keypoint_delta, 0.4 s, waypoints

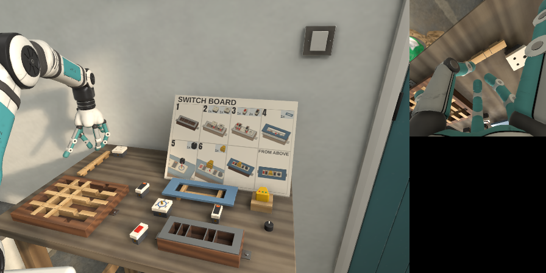R -427 416 878, 0 100 -1, 98 0 -22, 25, tips 0 -20 147, 113 -37 129, 12 17 147, -12 16 146, -110 -36 132. Base. Camera 497, -1 40 92, 100 2 0

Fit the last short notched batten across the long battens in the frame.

R498518504497500504505500498t500500500i500500500m501501500r500499500l496499496 B500500500
